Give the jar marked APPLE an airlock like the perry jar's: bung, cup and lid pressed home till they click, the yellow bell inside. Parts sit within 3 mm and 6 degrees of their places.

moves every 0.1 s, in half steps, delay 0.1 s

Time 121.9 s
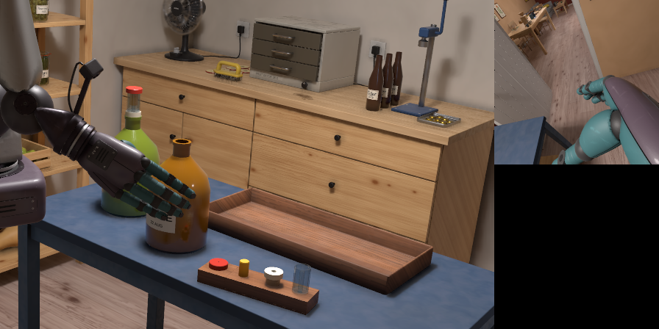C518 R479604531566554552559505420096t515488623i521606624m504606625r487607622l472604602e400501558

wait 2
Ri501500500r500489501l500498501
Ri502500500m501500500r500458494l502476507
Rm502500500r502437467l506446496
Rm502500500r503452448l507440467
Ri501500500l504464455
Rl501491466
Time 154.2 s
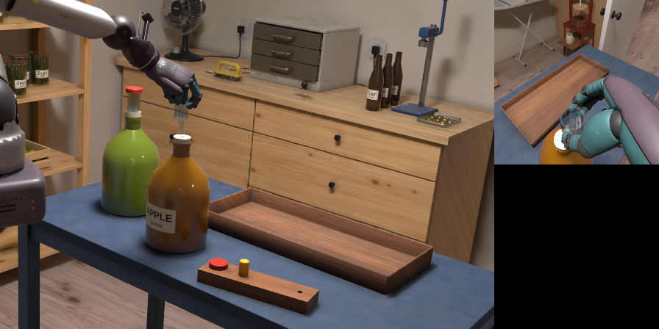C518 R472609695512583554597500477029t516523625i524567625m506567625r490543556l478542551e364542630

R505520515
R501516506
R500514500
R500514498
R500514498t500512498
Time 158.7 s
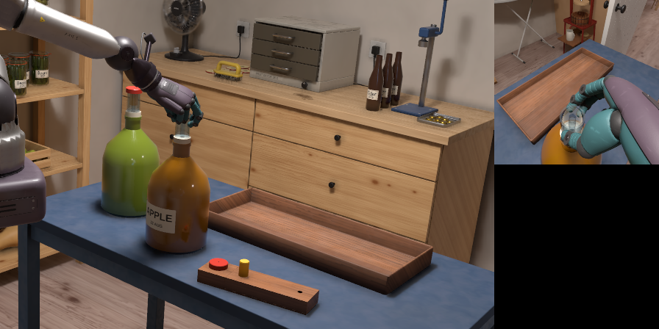C518 R473621697512584554597500477026t517525624i527565625m507567624r490543556l478542551e365548634

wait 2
Rt504541482i494479493m498480492
Rt503533487i495483494m498484494r500501499l500500499
R498500498t502525492i496487496m499488496
Rt502517496i498491498m500491498
Rt502512497i498493498m500494498
R498500498t502510498i499494499m500495499
R498496498t502508499i499495499r500500501l501500501
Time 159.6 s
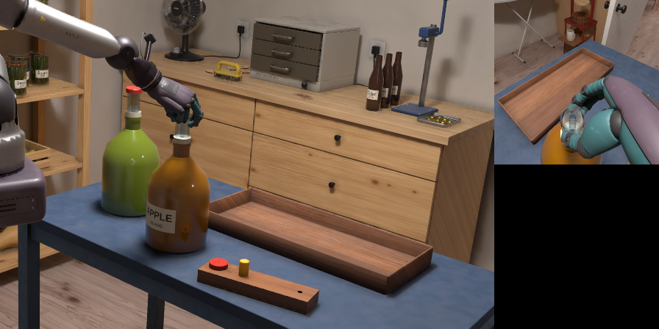C518 R473620697512584554597500478029t517523624i525567626m506568625r490544555l478542550e366548634

R498492498t502507499m500496499r500499502l501499502
R498488498t501506499i499496499r500499503l501499503
R498486498m500497499r500499503
R498486498t501505499r500499503l500499502
Ri499496499l500499502
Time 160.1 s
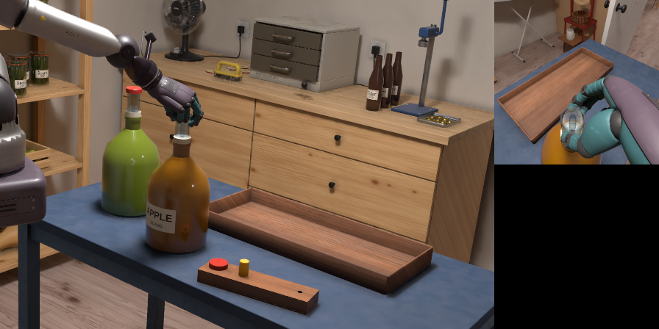C518 R472620697512584553597501478030t516523625i524568626m506569625r490542559l478541553e366548634

Rt500504499r500499502l500499502
Rr500499502l501500502
hold
Ri500496499r500500501
R499490496t500503500i500497500m500497500
R499488496t500501500i500499500m500499500
R499488496t500499500i500501500m500501500
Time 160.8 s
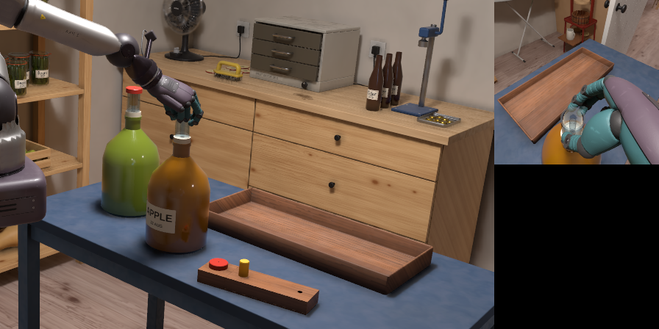C518 R472619697512584554597501478031t516523625i524568626m506569626r490541562l479540556e365547634

R501486496t500497499i500503499m500503499r500500499
R499484496t500495499i500505499m500505499
R499476487t500490500i499514499m500511499r500500502l500499501
R495468476i499511500m500509500r500499503l500500502
R492456460t500495500l500500502
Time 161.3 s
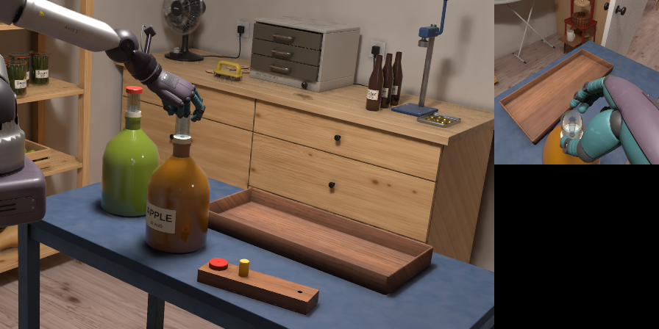C518 R472615696512584554597501478052t516513624i524581625m506580625r491541563l479540557e365545632

R488446448i500501500r500500502l500500502
R489446447
R490454453r500500501
R494470468l500499501
hold
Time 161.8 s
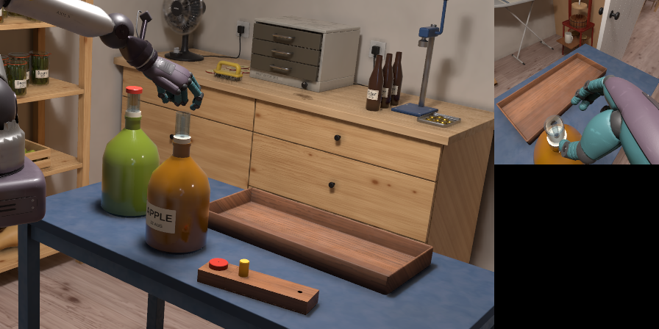C518 R470606688512584554597501478054t516512624i524582625m506581625r491540565l479539559e362537625

hold
R499496496
hold
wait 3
Rt499498501i499503501m500495498
Rt500490501i497511501m499482489
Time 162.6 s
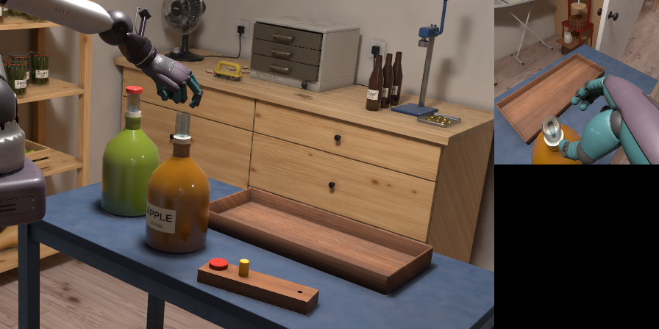C518 R470606687512584554597501478055t515511624i523583626m506580625r491540565l479539560e362537624

Rt500482500i494518499m499469472
Rt500480498i494519497m500470459
Rt500486498i495512498m500485466
Rm501495480
Rm501499492
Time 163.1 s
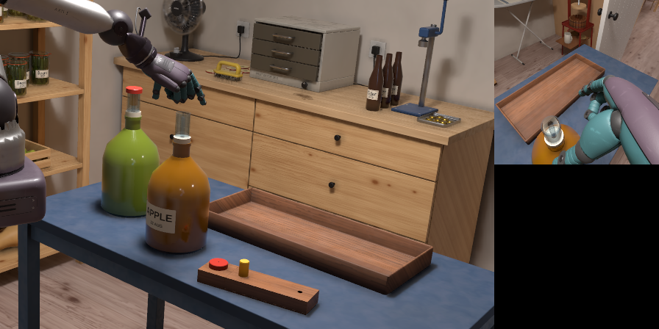C518 R470606687512584554597501478072t515488623i516606624m506545578r491540565l478539560e362537624

hold
R501500496t500503501i500494502
R507512485500504500500t500511502i500483502
R516530471500508500500t500511501
R528556453500518500500t500512500i500490499
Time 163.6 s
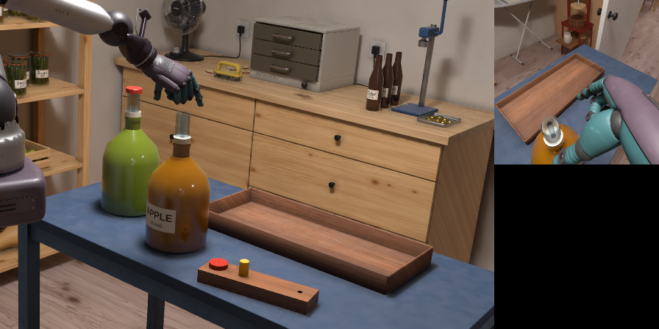C518 R471607686513584553597501476055t515497625i516590626m506544575r491540565l479539560e362537625

R538576436502528498500t500509499i500491499e498558540
R544592428502538498500t500511500i500489500
R547600422502544498500t500513500i500488500
R550602421500546498500t500512500i500495500
R552604417500546500500t500505500
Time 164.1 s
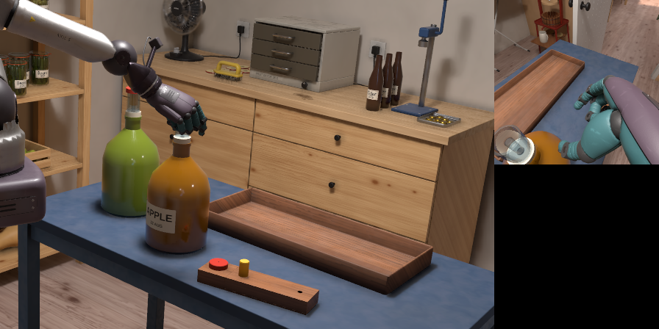C518 R480625673525583550589500454029t515515624i516576625m506544575r491540565l479539560e362552634

R552604417500546500500t500504499i500492499m500500499l500500499
R552604419500546498500t500499500i500498500l501500500
R550604419500546498500t500503500i500498500
R550604419500544498500t501517497i501486497m500500498r499500499l500501499
R552602419500542498500t500503500i500498500m500500501r499500501l500501500
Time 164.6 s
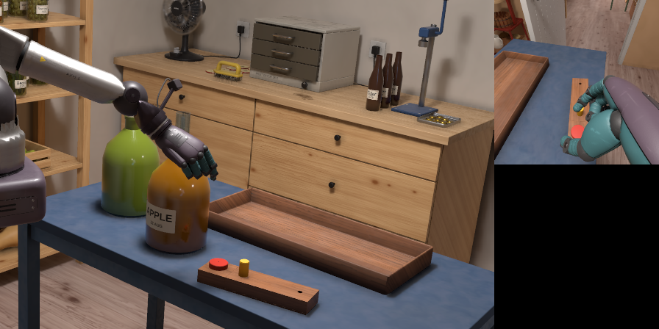C518 R491645657540583540570500429018t516523624i516568625m506544573r490540565l479539559e366576644

R554602419500542498500i499505501m500500501r500500501
R554602419500540500500l500500501e550612517
R551598423500536500500e557608510
R545586430500528500500
R537570440500520500500
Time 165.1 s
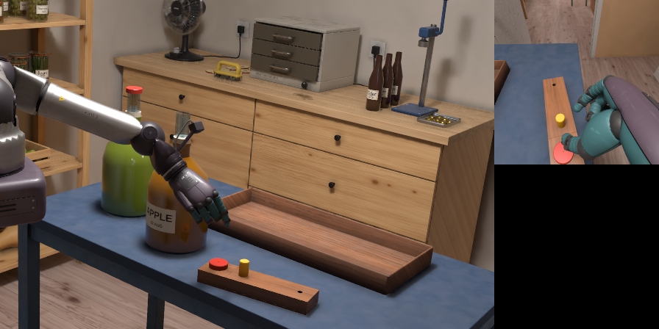C518 R502665642549582528550500413023t515521624i515573626m506544574r490540566l479539560e376597647

R525546458
hold
R504510489
hold
hold
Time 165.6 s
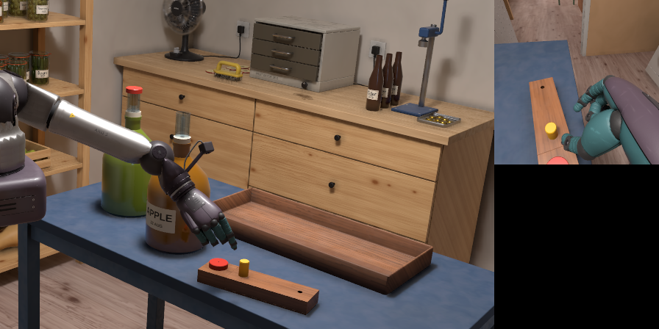C518 R505671637551582526545500411023t515521624i515573626m506544574r490540566l479539560e380602647

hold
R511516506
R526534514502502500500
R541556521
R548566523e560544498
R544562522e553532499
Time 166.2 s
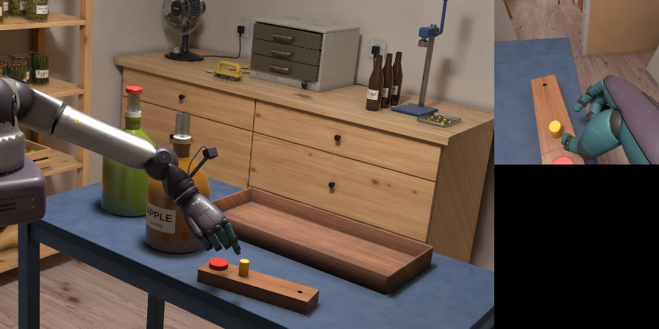C518 R509677640551582526545500411023t515521624i515573626m506544574r490540566l479539560e386608647

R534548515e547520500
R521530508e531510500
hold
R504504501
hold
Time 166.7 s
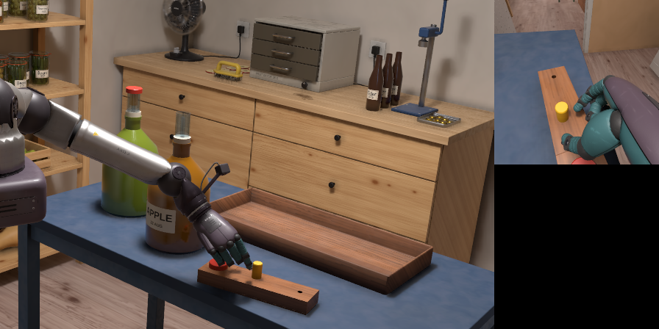C518 R514685643551582526545500411023t515521624i515573626m506544574r490540566l479539560e392610647

hold
hold
R498484498
R500470498
R503460497
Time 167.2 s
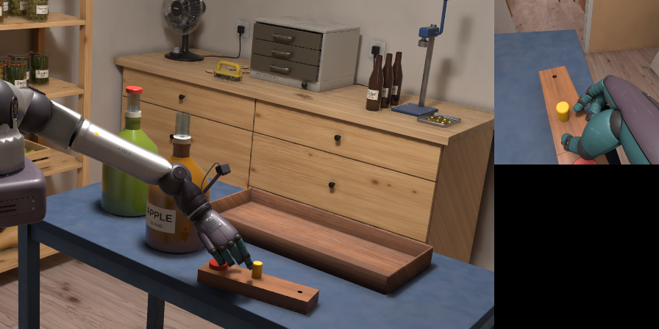C518 R514683643551582526545500411023t515521624i515573626m506544574r490540566l479539560e392609648

R509460496
R531470490
R550484486
R548502488498498500500
R531516490
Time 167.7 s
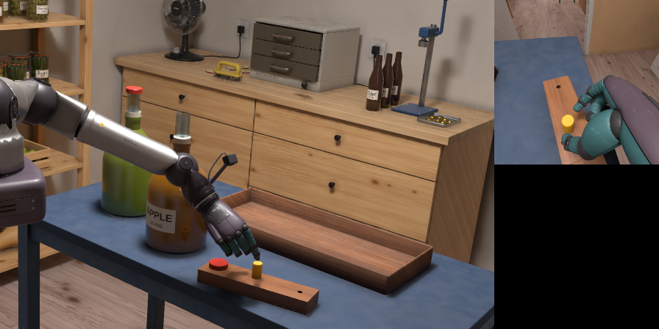C518 R520679642551582526545500411023t515521624i515573626m506544574r490540566l479539560e398605648

R511526494
R501530496
R500528498
R500524498
R500516498
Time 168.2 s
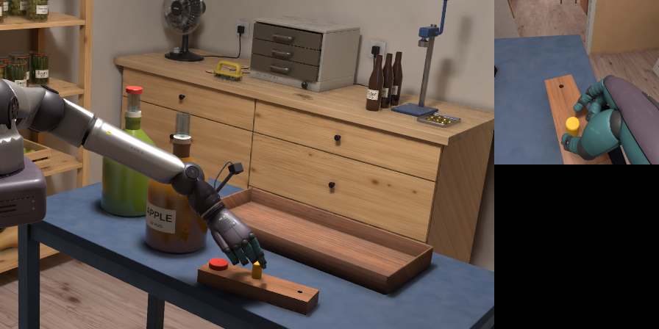C518 R522684641551582525545499411023t515521624i515573626m506544574r490540566l479539560e400609648

hold
hold
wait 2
Rt500505500i500495500
hold
Rt500505500i500494500
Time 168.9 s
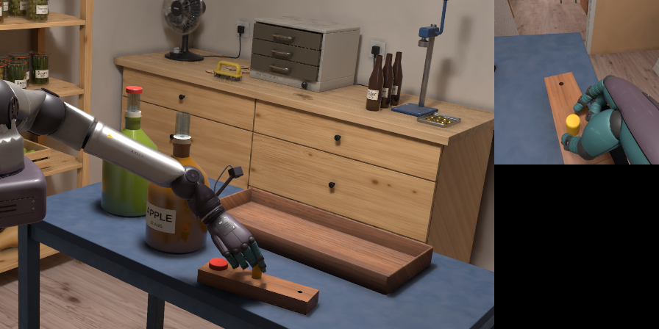C518 R522685641551582525545500411019t515523624i515571626m506544574r490540566l479539560e400610647

Rt500504500i500494500
Rt500503500i500494500
Rt500503500i500494500
Rt500504500i501494500
Rt499500500i500498500
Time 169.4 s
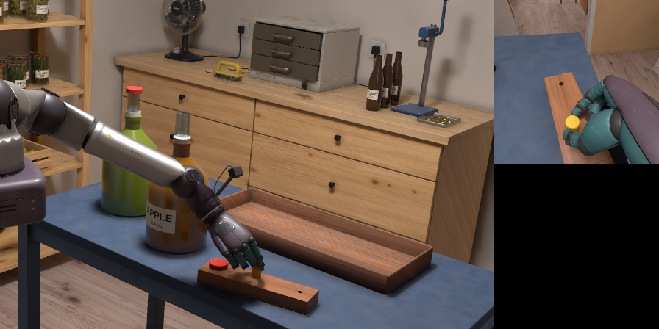C518 R522685641551582525545500411010t515528624i515563626m506544574r490540566l479539560e400610647

Rt500504499i501495498m500500499r500500499l500500499
Rt500506498i500494497m500500497r500500497l500500497
Rt501508498i501493498
Rm500500497r500500497l501500497
Rt501506499m500500497r500500497
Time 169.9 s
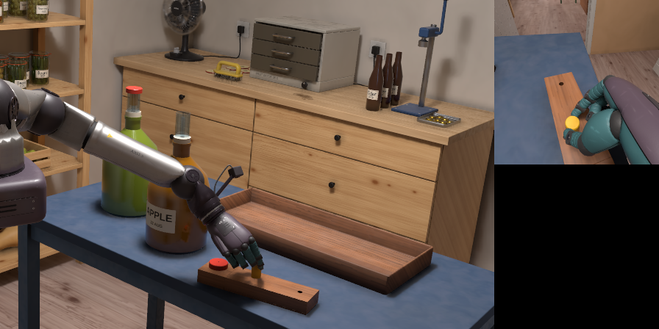C518 R522685641551582525545500411009t515529624i516561625m506544572r490540563l478539557e400610647

Rm500500497r500500497l501501498
hold
Rm500500497r500501498l500501498
hold
R499486496
R498464498
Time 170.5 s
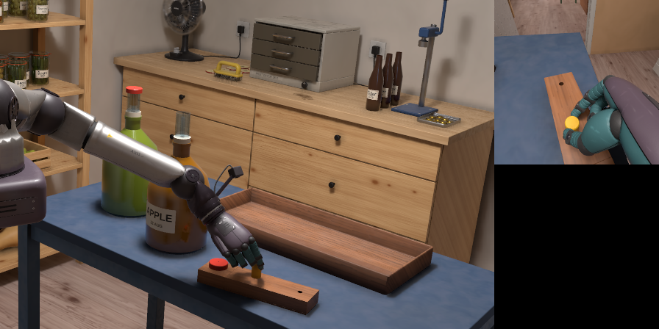C518 R522685641551582525545500411009t516528624i516561625m506544566r491541559l479541553e400610647

R491434502502498500500
R479408514502494500500
R464390523500490500500e452418512
R452384535500484500500
R445384539500480500500
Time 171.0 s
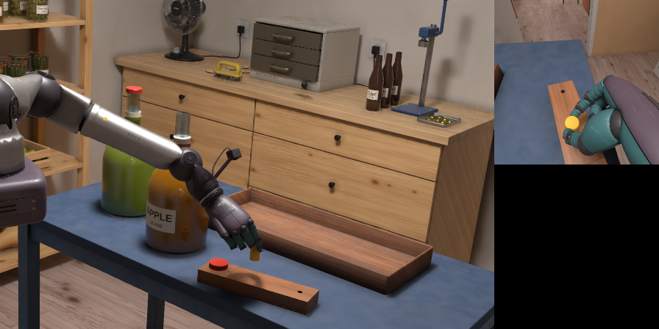C518 R519670644550582527548500413009t516528624i516561625m506544566r491541559l479541553e394596650

R439386544500476500500
R435388548500474500500
R432390551500472500500
R432390553500470498500
R432392553500468500500
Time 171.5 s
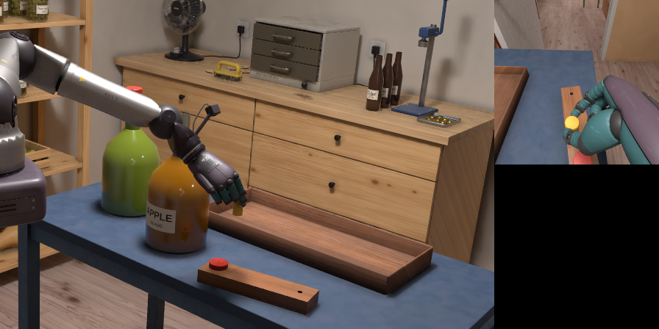C518 R506648654544582535562500422009t516528624i516561625m506544566r491541559l479541553e380575648

R433392555500464500500
R433394557502464500500
R431396557502462500500
R430396559500460500500
R430398561500458500500e460402436
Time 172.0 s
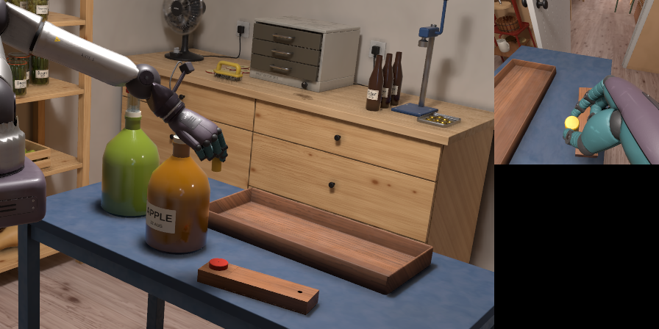C518 R492627666534582545579500439009t516528624i516561625m506544566r491541559l479541553e369553638

R431400565500456500500
R431404567502456500500
R431410567502456500500
R433424564502460500500
R441444557500468500500
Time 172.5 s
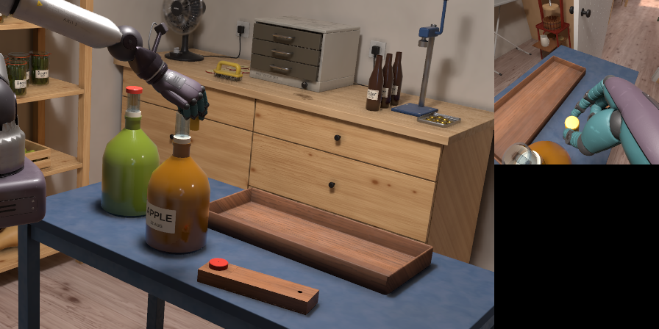C518 R478609680520582553594500465009t516528624i516561625m506544566r491541559l479541553e365535625

R454466543500478498500
R472482527
hold
hold
hold
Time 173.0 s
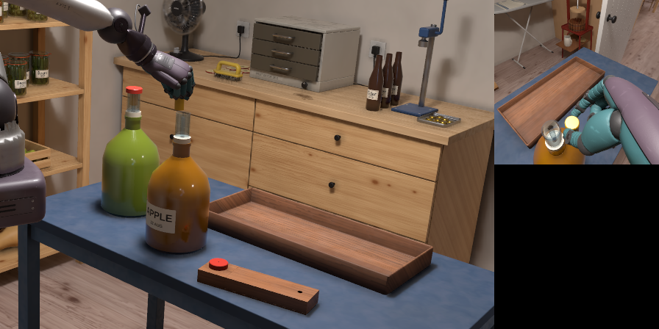C518 R471603687514582555597500477009t516528624i516561625m506544566r491541559l479541553e364532622

hold
R502500511
R506502528
R509506543500500502500
R510510547
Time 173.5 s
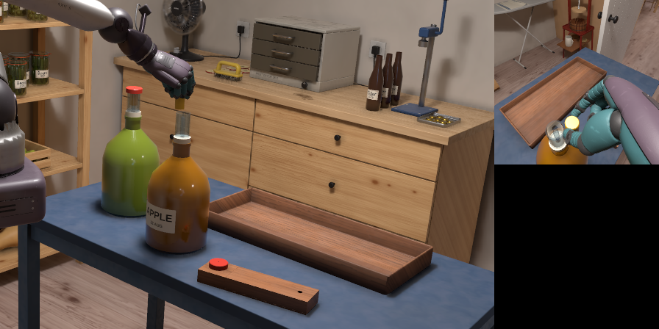C518 R471604691513582555597500477009t516528624i516561625m506544566r491541559l479541553e364535624

R510514541t501507499i500495499r499501500
R506520528
R503524515
R501528504
R500530500
